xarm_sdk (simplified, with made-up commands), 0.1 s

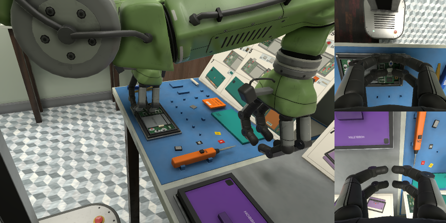R 455 -266 85, 0 0 -100, 0 100 0, 6, tips 18 -11 131, 18 11 131, -18 11 130, -18 -11 131. L 303 40 18, -17 5 -98, 0 100 5, 0, tips 19 8 130, 18 -6 130, -18 -13 131, -18 11 131. Base. Camera 147 -485 350, 36 77 -53, 92 -39 6
right.set_servo_cartesian([455.0, -265.8, 84.8, 179.9, -0.1, 179.9])
right.set_gripper_position(38)
right.move_thumb(18.5, -11.0, 130.5)
right.move_index(18.4, 10.6, 130.7)
right.move_middle(-18.4, 11.1, 130.4)
right.move_ring(-18.4, -11.2, 130.5)
left.set_servo_cartesian([303.2, 39.7, 18.0, 177.2, -9.8, -179.5])
left.set_gripper_position(0)
left.move_thumb(18.6, 7.7, 129.8)
left.move_index(18.4, -5.8, 129.6)
left.move_middle(-18.4, -12.6, 130.8)
left.move_ring(-18.4, 11.0, 131.3)
base.move(0.0, 0.0, 0.0)

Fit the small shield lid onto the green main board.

right.set_servo_cartesian([455.2, -265.7, 84.7, 180.0, -0.1, 179.9])
right.move_thumb(18.5, -11.1, 130.5)
right.move_index(18.4, 10.9, 130.9)
right.move_middle(-18.4, 11.1, 131.1)
right.move_ring(-18.4, -11.3, 130.5)
left.set_servo_cartesian([303.7, 40.0, 15.6, 176.7, -10.2, -179.4])
left.move_thumb(18.7, 7.3, 128.9)
left.move_index(18.4, -4.1, 128.6)
left.move_middle(-18.4, -8.6, 128.8)
left.move_ring(-18.4, 7.0, 129.3)
base.move(0.1, 0.0, 0.0)
